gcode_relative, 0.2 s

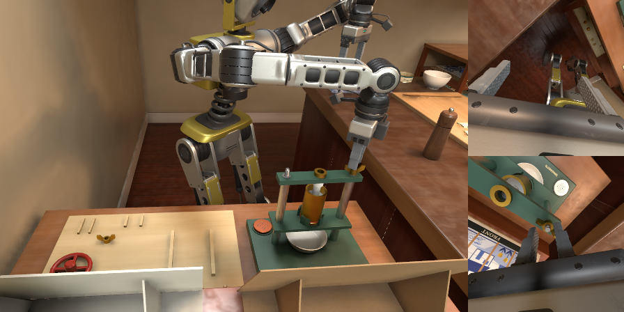R 555 -123 297, 0 0 -100, -18 98 0, 27. L 318 257 410, 0 0 -100, 0 -100 0, 110. Base. Camera 775 -802 703, -57 63 -54, 72 69 5

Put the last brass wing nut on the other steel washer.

T1 G91 G1 X-20.8 Y-21.5 Z17.0 A0.0 B-0.1 C2.3 S26.7
